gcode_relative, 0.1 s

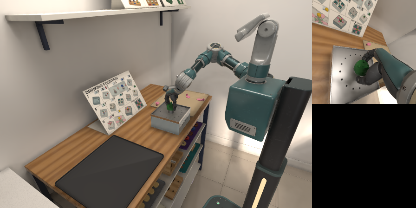R 479 21 1015, -1 0 -100, 94 -35 0, 61, tips 16 9 124, 24 85 126, 7 85 126, -10 41 57, -22 41 52. Base. Camera -127 785 1565, 61 -63 -48, -73 -68 -3

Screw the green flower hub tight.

G91 G1 X0.1 Y-0.1 Z-0.5 A-0.2 B0.2 C11.5 S66.7
M100 (little) -0.1 0.7 2.2
